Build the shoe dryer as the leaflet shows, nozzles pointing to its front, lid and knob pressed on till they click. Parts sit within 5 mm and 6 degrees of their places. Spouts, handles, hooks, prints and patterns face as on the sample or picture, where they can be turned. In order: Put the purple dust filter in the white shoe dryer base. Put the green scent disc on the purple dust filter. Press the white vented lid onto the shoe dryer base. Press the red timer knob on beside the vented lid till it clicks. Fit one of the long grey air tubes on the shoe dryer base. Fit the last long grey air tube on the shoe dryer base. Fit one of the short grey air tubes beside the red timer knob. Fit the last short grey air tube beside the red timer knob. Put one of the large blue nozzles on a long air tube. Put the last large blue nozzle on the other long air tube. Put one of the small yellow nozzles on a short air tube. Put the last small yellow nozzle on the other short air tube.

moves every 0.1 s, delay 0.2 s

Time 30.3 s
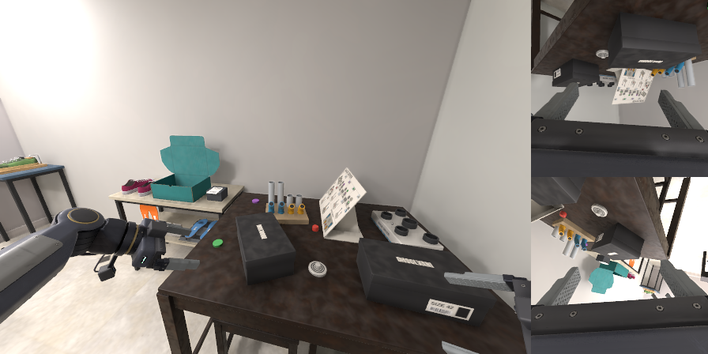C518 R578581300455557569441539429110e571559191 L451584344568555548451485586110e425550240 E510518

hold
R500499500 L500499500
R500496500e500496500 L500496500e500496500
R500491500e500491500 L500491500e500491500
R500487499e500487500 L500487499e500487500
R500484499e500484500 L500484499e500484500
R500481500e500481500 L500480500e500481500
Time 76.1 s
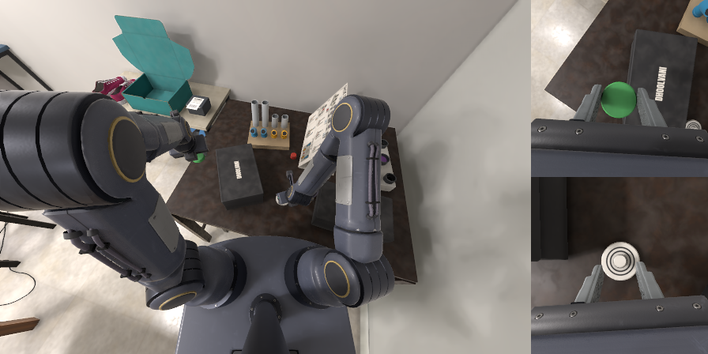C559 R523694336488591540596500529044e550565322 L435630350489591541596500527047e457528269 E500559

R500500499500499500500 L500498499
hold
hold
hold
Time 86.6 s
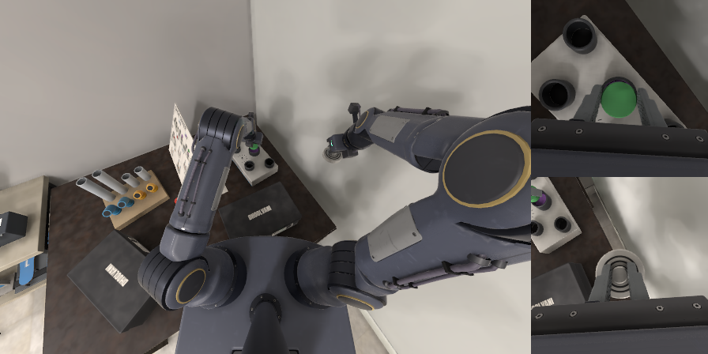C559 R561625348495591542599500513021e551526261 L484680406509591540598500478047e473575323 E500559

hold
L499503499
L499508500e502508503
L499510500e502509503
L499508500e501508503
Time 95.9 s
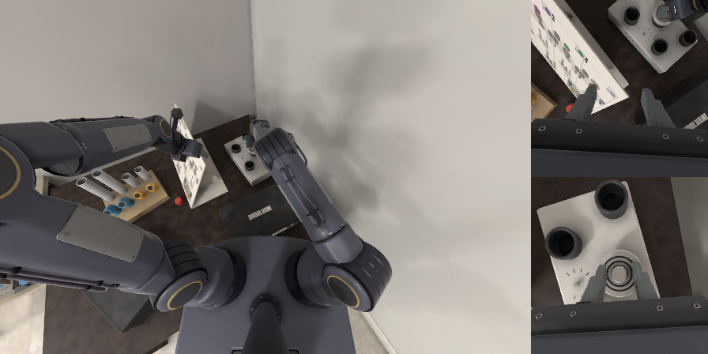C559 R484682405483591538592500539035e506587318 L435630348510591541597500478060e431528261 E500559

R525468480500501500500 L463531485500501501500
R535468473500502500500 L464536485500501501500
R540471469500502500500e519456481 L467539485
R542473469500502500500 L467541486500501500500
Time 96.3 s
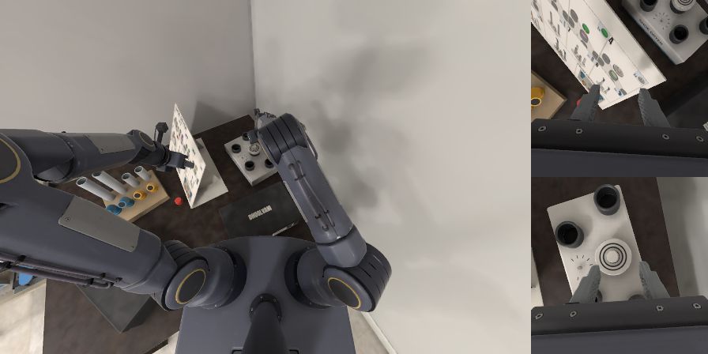C559 R492669399484591539592500538053e509572314 L421640343510591541597500476052e427530264 E500559

R544474469 L468543487500502500500
R543475469500502500500 L470543488
R544476468 L471544488500501501500e462528522
R545476468499502499500 L472545488500501501500e459532517
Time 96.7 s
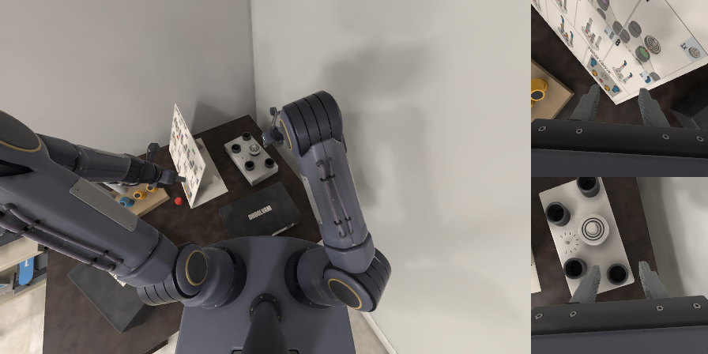C559 R509657386484590540593500536053e519554305 L407657338512591541597499474052e418536276 E500559

R545476469499502499500 L474546490e456536511
R544477469 L475546490501501500500e455540506
R545477469500502500500 L478546492501502500500e458542503
R546477469 L481543494e463542500
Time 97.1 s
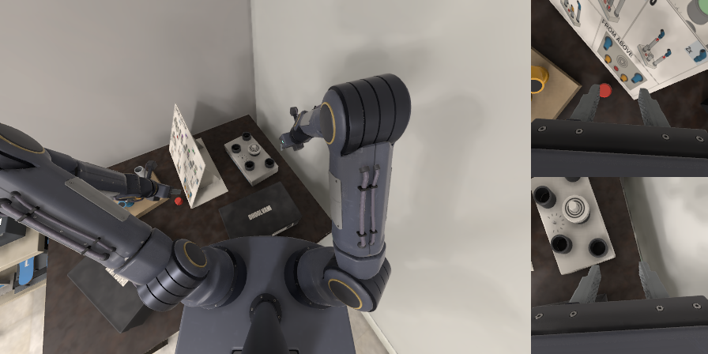C559 R527647373486591540594500533053e533541295 L396677334512591540596500473052e401549283 E500559

R545476469500502500500 L488534498e472534499
R545476469 L494523500
R544476469 L499511500
R541477471499501499500 L500503500
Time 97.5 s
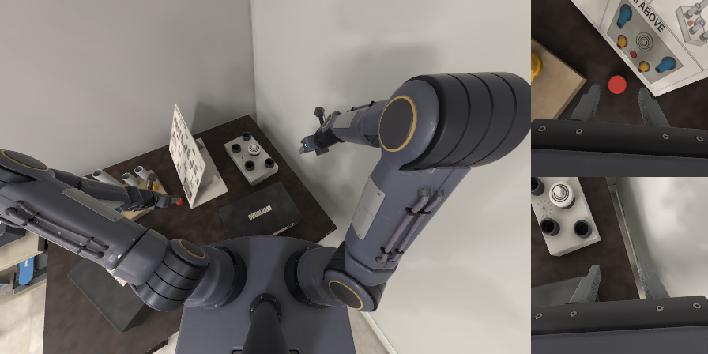C559 R545638361486590541595500531053e547532282 L389694333513590541596500471052e386565284 E500559

R532482477
R522487485
R513493492500501500500
hold
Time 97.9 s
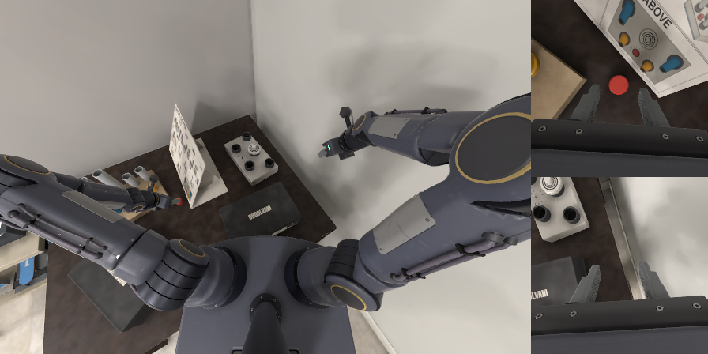C559 R559630350487591540595500531053e558528267 L388696333512590541596500471052e383569284 E500559

hold
hold
hold
hold
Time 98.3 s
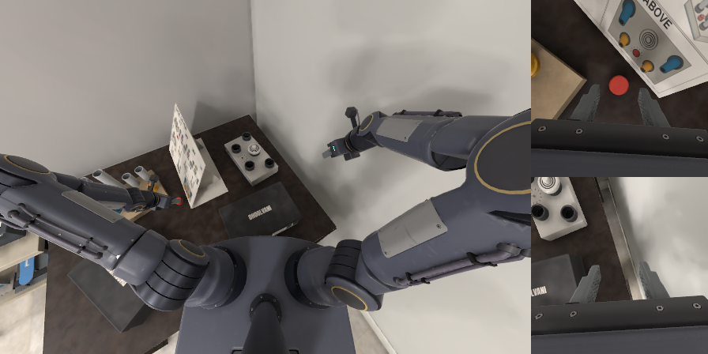C559 R561629349487591540595500530053e561527264 L389696333512591541596500471052e383569283 E500559

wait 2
L502508502
L502517506
R500500499 L503523508
L502523508
L503518506
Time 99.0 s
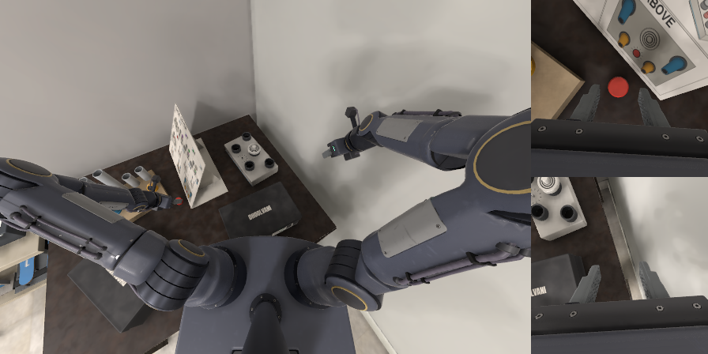C559 R561629349487591540595500530053e560527264 L389699335512591541596500471052e381573284 E500559

L502512503
L501505502500500501500
hold
hold
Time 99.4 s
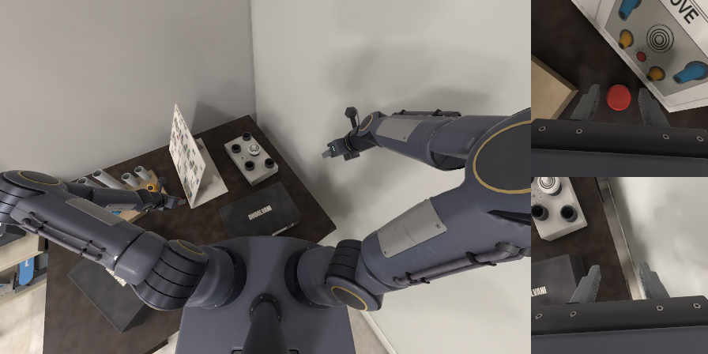C559 R561629349487591540595500530053e561527264 L390707337512591541596500471052e376582283 E500559

L501499499500500500460
L501499499500500500460
L501499499500500500460
hold
L501499499500500500460
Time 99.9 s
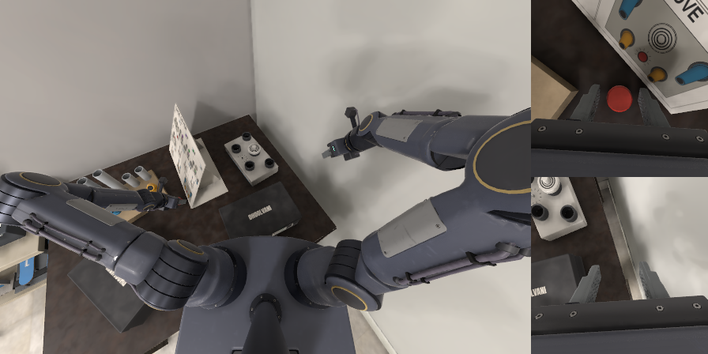C559 R561629349487591540595500530053e560527264 L390708338512591540596500471052e376583283 E500559

L501499499500500500466
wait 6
L500500500
hold
hold
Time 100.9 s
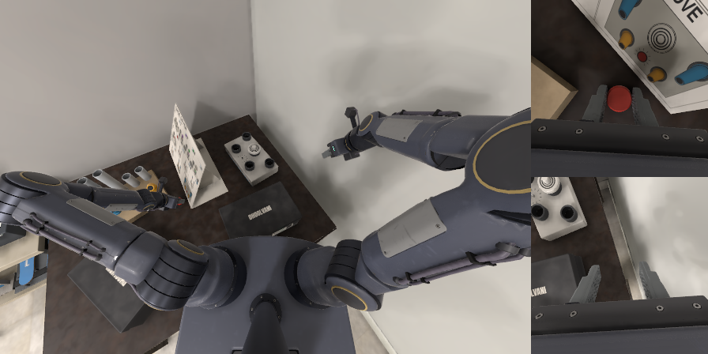C559 R561629349487591540595500530053e560527264 L390708338512591540596500471033e376583284 E500559

L500500499
hold
L500498499
L500489499
L501476500
L503460501
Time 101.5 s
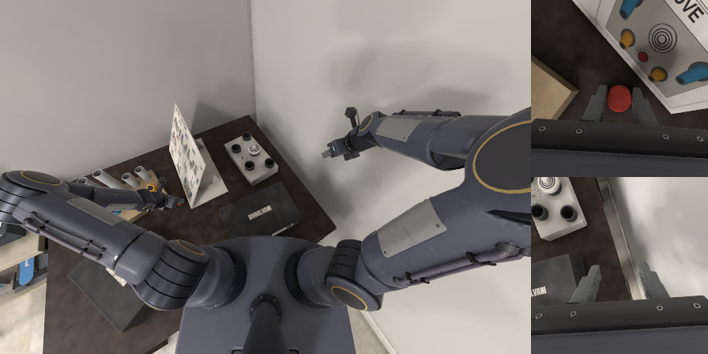C559 R561629349487591540595500530053e560527264 L390708338512591540596500471033e377582284 E500559

L506451502
L509445504
L511443506
L514444509
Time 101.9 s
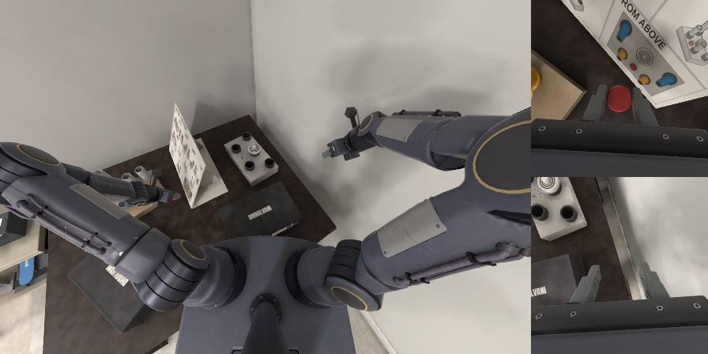C559 R561629349487591540595500530053e560527264 L391691338512591540596501471033e387566288 E500559

L516445511500499500500
L519447513
L522449515500498500500
L525451517
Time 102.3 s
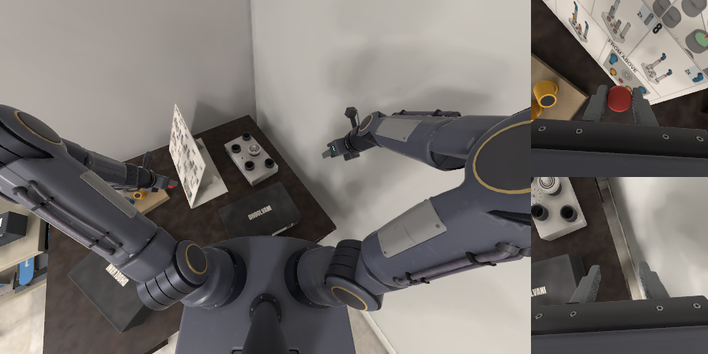C559 R561629349487591540595500530053e560527264 L396667343511591541596501472033e407547287 E500559

L527454519500498499500e535480486
L530455522
L532458523500498500500
L535460525
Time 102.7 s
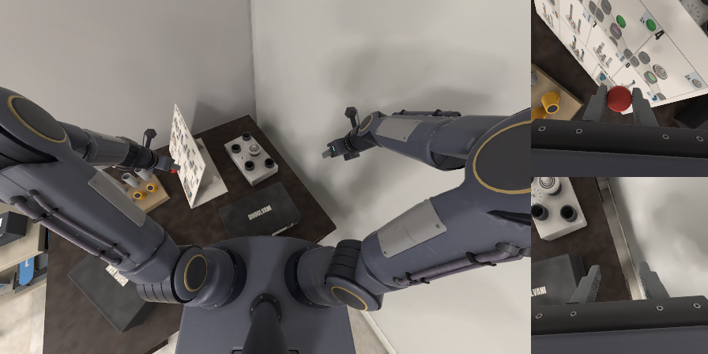C559 R561629349487591540595500530053e560527264 L407647350511591541597500475033e422536281 E500559

L538463526500498500500
L540468528500498500500
L542474529500497500500
L544481531
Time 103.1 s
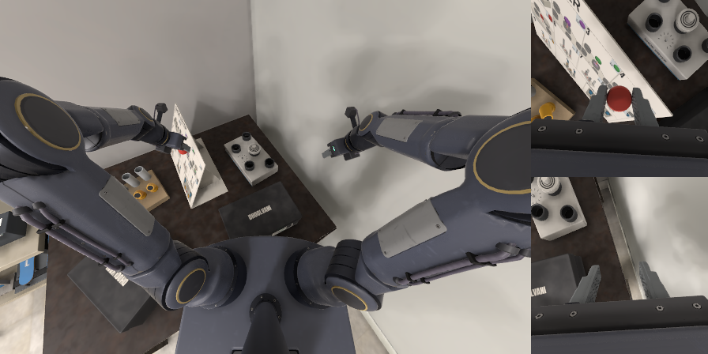C559 R561629349487591540595500530053e560527264 L421631361509591540597500477033e433531277 E500559

L546488532501498499500e534505520
L545498532501497499500
L544508531501497500500
L542520530500498500500
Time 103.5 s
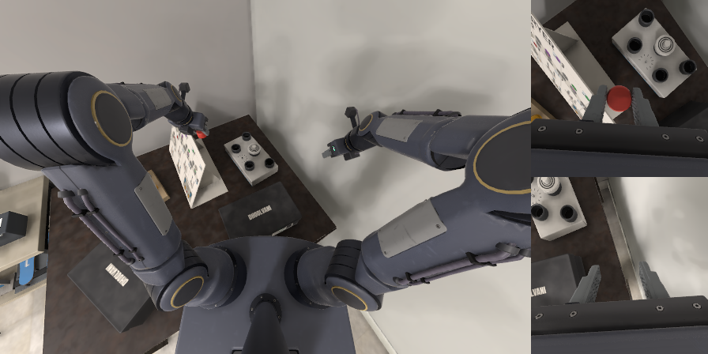C559 R561629349487591540595500530053e560527264 L440624374508591541598500480033e446532282 E500559

L538529527500498500500
L532539522501498499500
L526544518501498499500
L519549514
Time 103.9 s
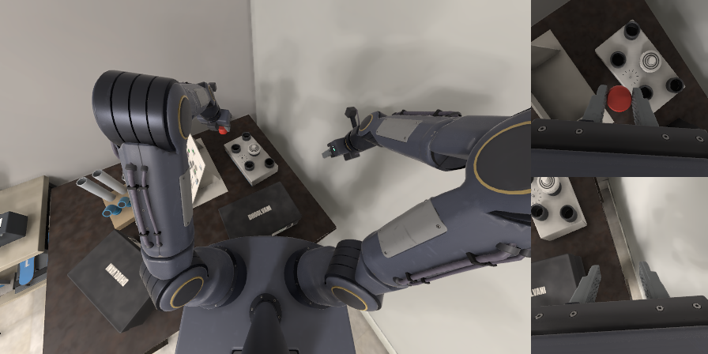C559 R561629349487591540595500530053e560527264 L457634387506591541599500484033e460539294 E500559

L515552511500499500500
L511555508
L508555505501499500500
L505554503
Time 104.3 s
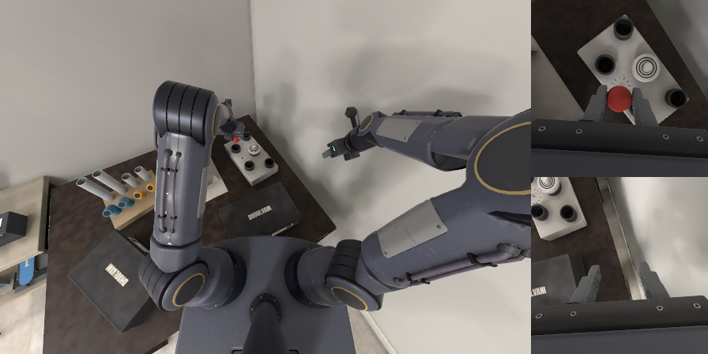C559 R561629349487591540595500530053e560527263 L466655393506591541599500486033e466550307 E500559

L503551501
L501540500
L500528499
L499513499
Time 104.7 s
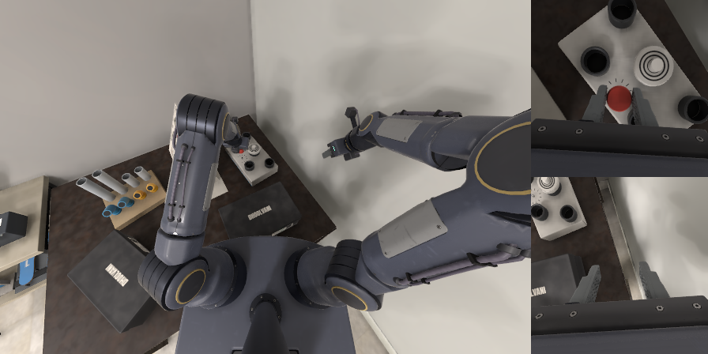C559 R561629349487591540595500530053e560527263 L468678394505591541599500487033e467563318 E500559

hold
hold
L500499499
L500500499
L500505500
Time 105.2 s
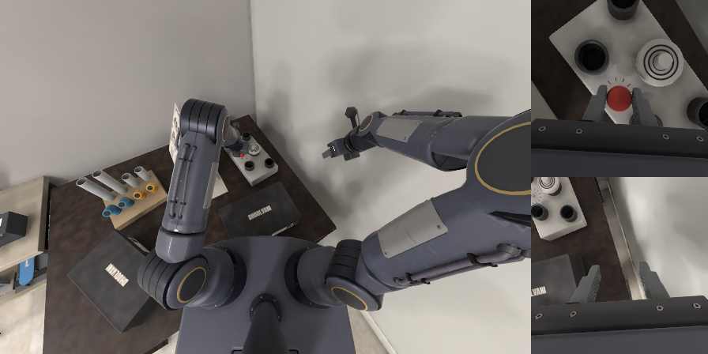C559 R561629349487591540595500530053e560527263 L468683394506591542599500487033e466568322 E500559

L499509501499499500500
L499511501
L499510500500500500500
L499509499
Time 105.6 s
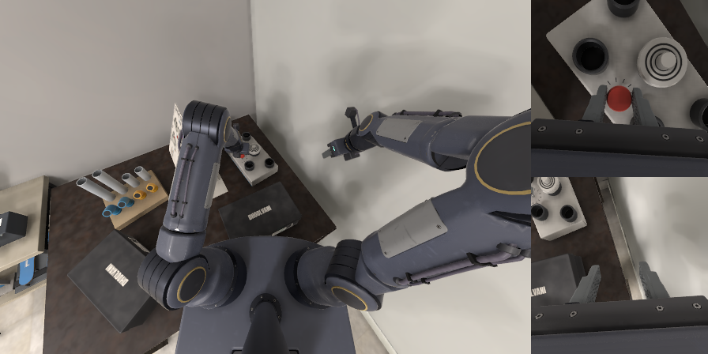C559 R561629349487591540595500530053e560527263 L468686395505591541599500487033e466570322 E500559

L499508499
L500508499
L501508499
hold
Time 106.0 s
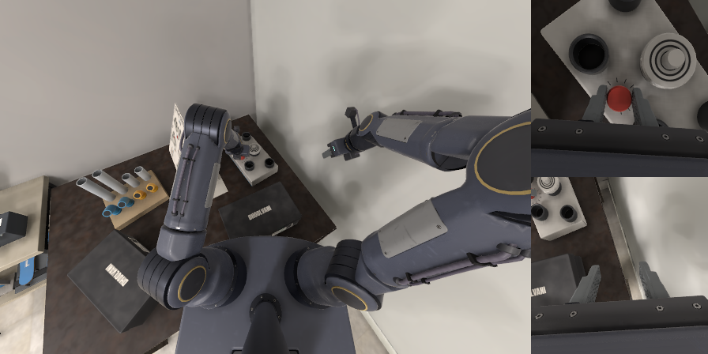C559 R561629349487591540595500530053e560527263 L468690395505591541599500487033e466573324 E500559

hold
hold
L500499498500500500510
hold
hold
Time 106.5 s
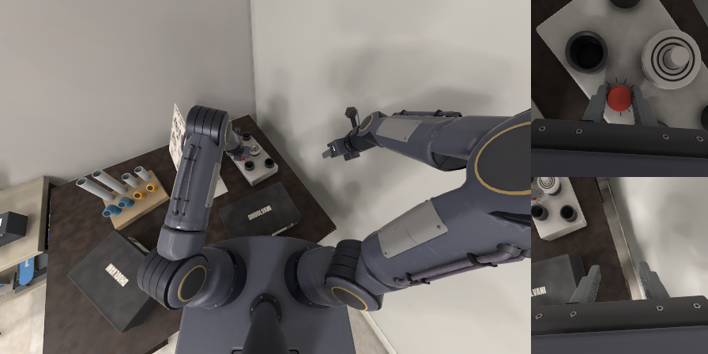C559 R561629349487591540595500530053e560527263 L468692395505591541599500487033e466575325 E500559

hold
L499496500
L499490501
L499485502e505493495
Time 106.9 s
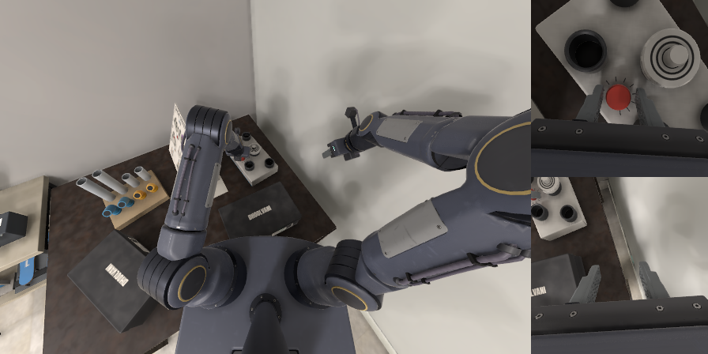C559 R561629349487591540595500530053e560527263 L468692395505591541599500487043e466574325 E500559

L500485502e506493495
L501489501e504496497
Le501498499
hold
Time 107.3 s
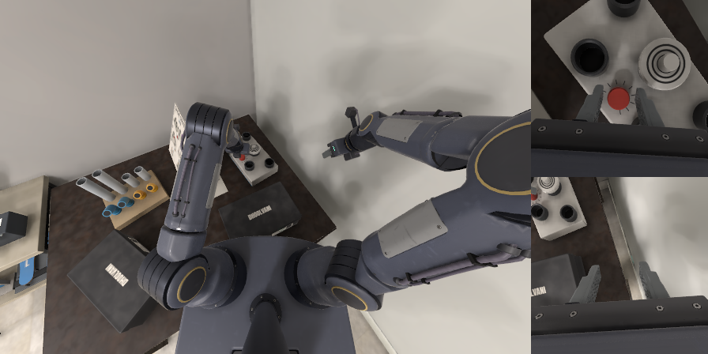C559 R561629349487591540595500530053e560527263 L468686396505591541599500487043e467572323 E500559

hold
L499499499500500500460
L499499499500500500460
L499499499500500500460
L500499499500500500465
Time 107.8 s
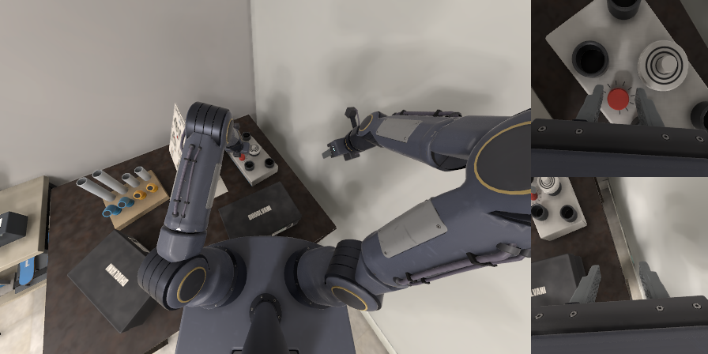C559 R561629349487591540595500530053e560527263 L468686396505591541599500487043e467571323 E500559

hold
hold
hold
hold
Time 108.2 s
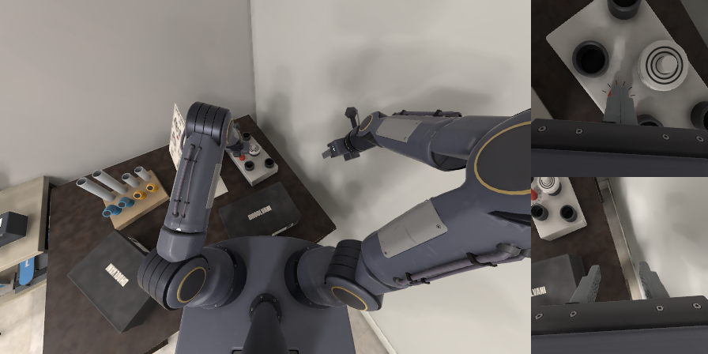C559 R561629349487591540595500530053e560527263 L468686396505591541599500487000e467571323 E500559

L500501499
L500503499
L499504499
L499504499
L500503499
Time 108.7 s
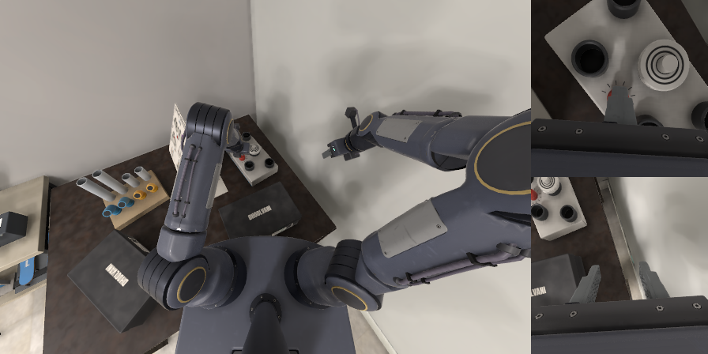C559 R561629349487591540595500530053e560527263 L468687396505591541599500487000e467571323 E500559

hold
hold
L500505499
L500508499
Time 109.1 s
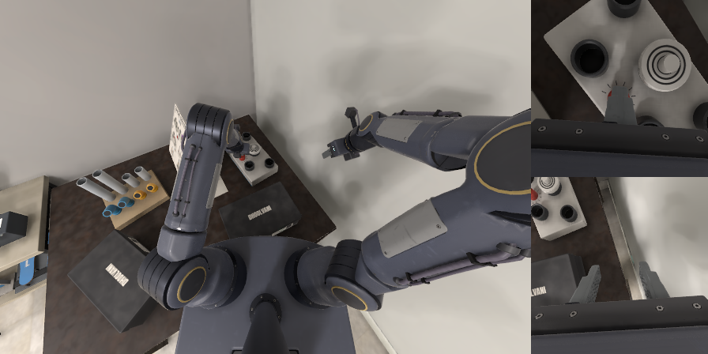C559 R561629349487591540595500530053e560527264 L468687396505591541599500487000e467572324 E500559

L499512498
L499515498
L499518498
L500520498
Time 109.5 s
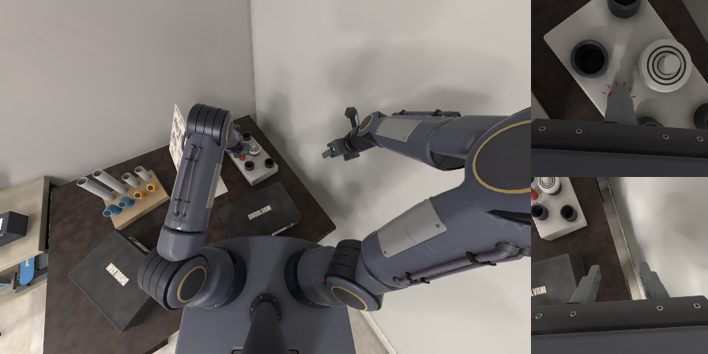C559 R561629349487591540595500530053e560527265 L468688397505591542599500487000e467573325 E500559

L500521498
hold
hold
L500515498
L500509498
